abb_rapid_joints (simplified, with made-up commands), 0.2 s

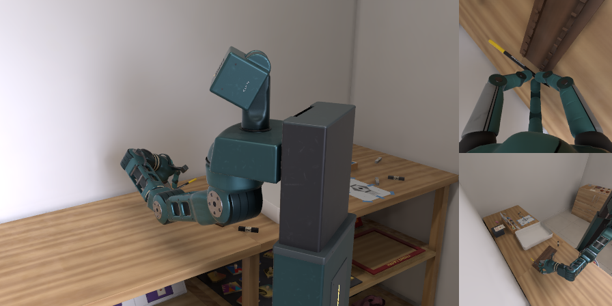R joints 28 62 51 -67 -82 -103, 570 -456 66, 4 -56 -83, 34 79 -51, 4, tips 0 -16 152, 7 4 152, -7 4 152. Torso joints 451. Base. Camera -433 1000 747, 44 -84 -30, -88 -47 0
MoveAbsJ [28.2,61.6,50.6,-66.9,-81.7,-103.1], v10, fine, tool0;
g_MoveTo 4.4;
Set_thumb [0.0,-15.9,152.1];
Set_index [6.9,4.0,152.2];
Set_middle [-6.6,3.8,152.2];
Set_torso [451.0];
Set_base [0.0,0.0,0.0];

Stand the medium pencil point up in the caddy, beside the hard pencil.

MoveAbsJ [28.2,61.4,50.4,-66.9,-81.6,-102.7], v150, fine, tool0;
g_MoveTo 3.6;
Set_thumb [0.0,-16.1,152.2];
Set_index [-7.1,-4.0,143.1];
Set_middle [5.8,-3.3,144.2];
Set_torso [471.1];
Set_base [-0.1,0.0,0.0];
